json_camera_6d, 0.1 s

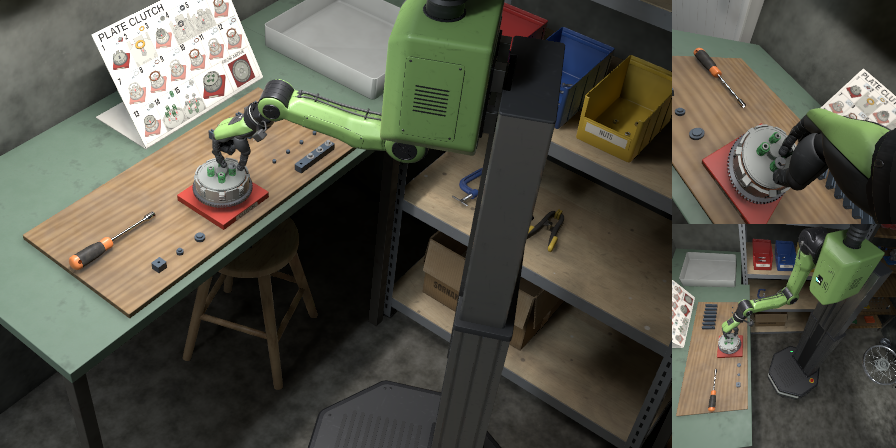R -234 -135 2088, -3 73 69, -93 -27 24, 12, tips 13 28 124, 18 65 126, 7 45 75, -10 41 67. Base. Camera 2317, 4 -73 -69
{"arm": {"position": [-0.234, -0.135, 2.088], "rotation": [-0.357, 0.633, -0.687, -0.933, -0.269, 0.237], "gripper": 0.012, "thumb": [0.013, 0.028, 0.124], "index": [0.018, 0.065, 0.126], "middle": [0.007, 0.045, 0.075], "ring": [-0.010, 0.041, 0.067]}, "base": [0.000, 0.000, 0.000]}

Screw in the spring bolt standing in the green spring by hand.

{"arm": {"position": [-0.234, -0.136, 2.088], "rotation": [-0.358, 0.633, -0.686, -0.933, -0.270, 0.237], "gripper": 0.004, "thumb": [0.000, 0.035, 0.124], "index": [0.029, 0.059, 0.126], "middle": [0.007, 0.045, 0.075], "ring": [-0.010, 0.041, 0.066]}, "base": [0.000, 0.000, 0.000]}
